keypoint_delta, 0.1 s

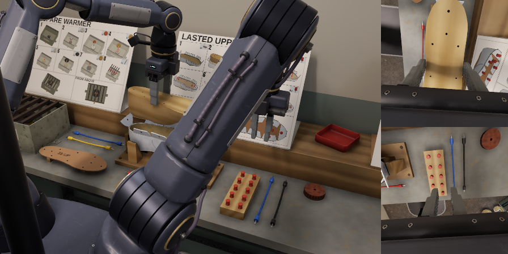R 182 487 841, 0 100 1, 92 0 -40, 22. L -81 451 997, -9 100 4, 39 0 92, 68. Base. Camera 689, 0 49 87, 100 -1 0

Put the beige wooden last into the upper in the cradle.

R500500500 L500523503497500491504500509 B500500500
